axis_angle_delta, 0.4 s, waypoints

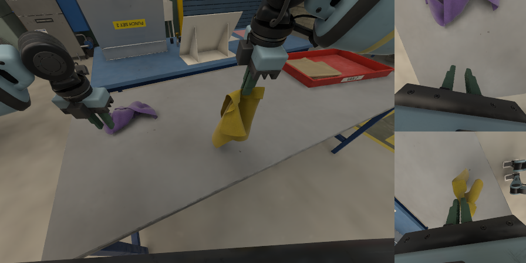R 522 -149 284, 20 -1 -98, -98 -1 -20, 5. L 526 266 170, 11 0 -99, -1 -100 0, 24. Base. Head -3 48. Camera 202 -4 483, 67 -3 -74, -5 -100 0

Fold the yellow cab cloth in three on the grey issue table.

right position: 0.0 0.0 0.0; rotation: 0.61 -0.73 -0.32 0.1; gripper: 0.5
left position: 0.0 0.0 0.0
base: -2.3 -5.7 3.1
